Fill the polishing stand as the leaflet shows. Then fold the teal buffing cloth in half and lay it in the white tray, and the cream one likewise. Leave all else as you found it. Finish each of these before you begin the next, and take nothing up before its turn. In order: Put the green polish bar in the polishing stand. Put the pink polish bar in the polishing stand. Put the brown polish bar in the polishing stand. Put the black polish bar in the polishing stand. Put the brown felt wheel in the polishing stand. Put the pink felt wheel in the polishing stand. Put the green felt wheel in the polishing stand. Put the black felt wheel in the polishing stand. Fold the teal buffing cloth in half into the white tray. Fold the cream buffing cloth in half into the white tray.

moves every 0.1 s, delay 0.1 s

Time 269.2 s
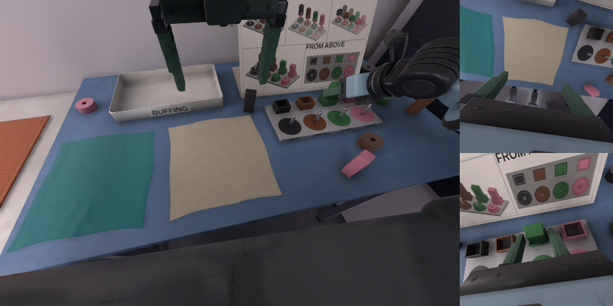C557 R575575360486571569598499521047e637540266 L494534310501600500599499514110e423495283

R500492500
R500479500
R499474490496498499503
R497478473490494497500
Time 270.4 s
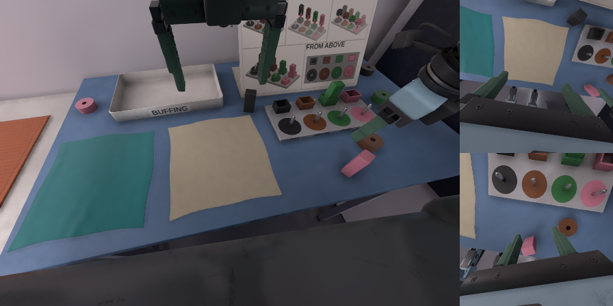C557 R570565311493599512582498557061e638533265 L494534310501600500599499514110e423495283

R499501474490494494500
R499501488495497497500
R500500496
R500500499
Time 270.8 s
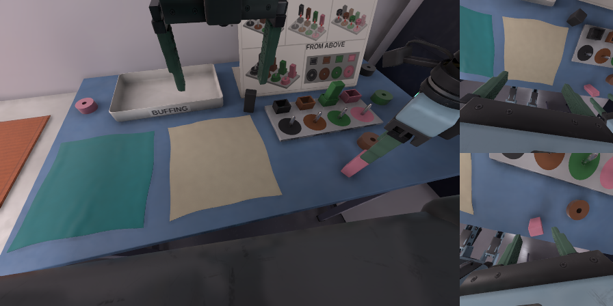C557 R570565301500600501577499563061e636532267 L494534310501600500599499514110e423495283

hold
hold
R499511499499499500500
R499522499
R500526500
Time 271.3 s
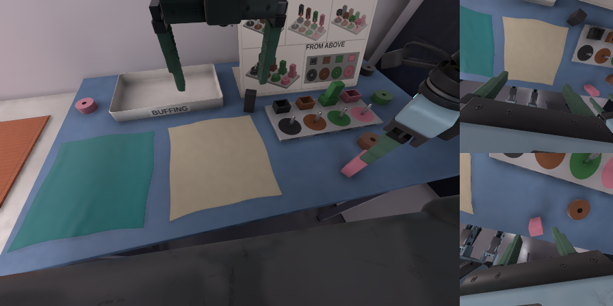C557 R570567301500600500577500564061e636533267 L494534310501600500599499514110e423495283

R500525500500500500485
R500521500
R500515500501500500460
R500508500501500501460
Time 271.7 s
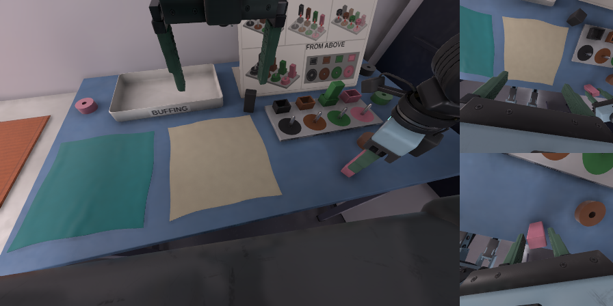C557 R570578301501600499577500564046e637536266 L494534310501600500599499514110e423495283

R500503500500500500468
R500502499499500500500
R500500500
R501490503500501500500
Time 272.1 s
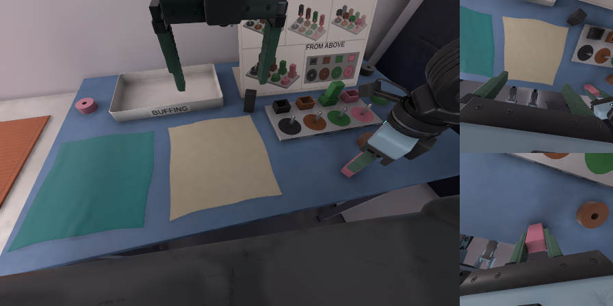C557 R570579301501600500577499564032e637536265 L494534310501600500599499514110e423495283

R504478510500502500500
R509471525500505500500
R514471539500509500500e493491514
R518476548500511500500
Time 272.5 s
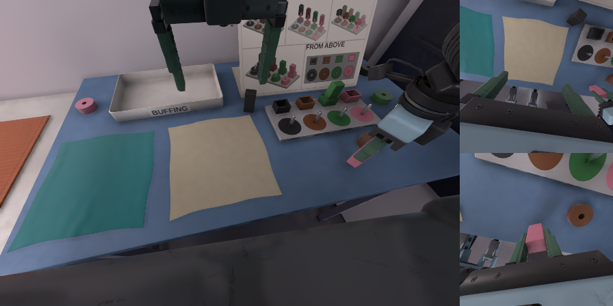C557 R572571306500600500579500561032e636535268 L494534310501600500599499514110e423495283

R520483552501511500500
R520492553501511499500
R520497555501512499500
R521500556501512499500
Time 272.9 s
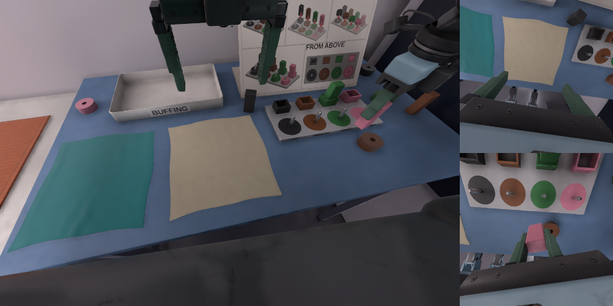C557 R580564328500600499588501547032e632533276 L494535310500600500599499514110e423495283

R521502555501512500500e482496523
R520506554501511500500e480496523
R519508551501511499500e476498526
R515508539501509499500e480500520
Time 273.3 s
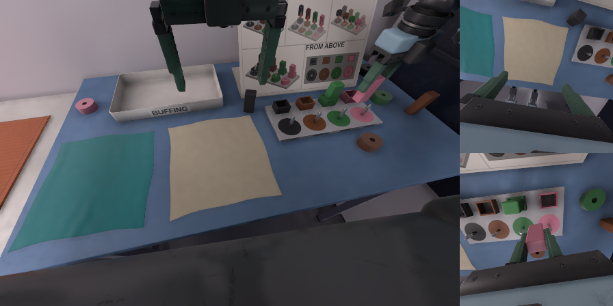C557 R589565352499600499595501531032e623532286 L494535310500600500599499514110e423495283

R510506526501506499500e486498513
R506503514
R503501507501501499500
R501500504
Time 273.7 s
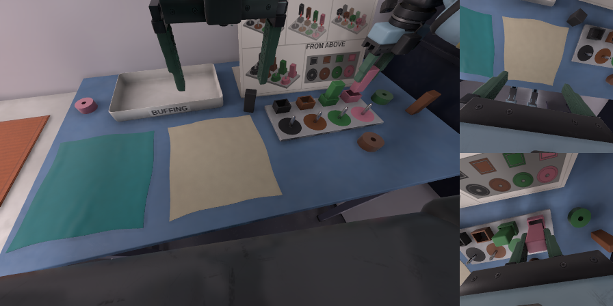C557 R593567364500600499598500521032e616531293 L494534310500600500599500515110e423495283

hold
hold
hold
hold
R499504498
